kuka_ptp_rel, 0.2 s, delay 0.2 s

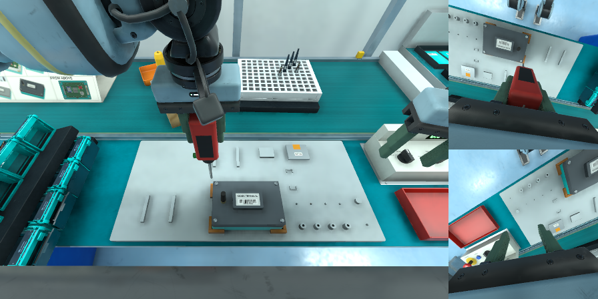R joints 109 71 -63 126 -83 105 -110, 398 -331 223, 1 1 -100, 26 97 1, 60. L joints 128 20 -82 108 -78 97 -91, 423 33 250, -1 -2 -100, -1 100 -2, 42. Torso joints 375. Base. Head 0 54. Camera 199 0 516, 58 0 -81, 0 -100 0

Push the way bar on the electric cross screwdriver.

R: PTP_REL {A1 -0.02, A2 0.01, A3 -0.03, A4 -0.07, A5 -0.03, A6 -0.02, A7 -0.08}
L: PTP_REL {A1 -0.49, A2 -1.24, A3 -0.69, A4 -0.51, A5 -0.77, A6 -0.24, A7 0.51}
L: GRIP(32.5)
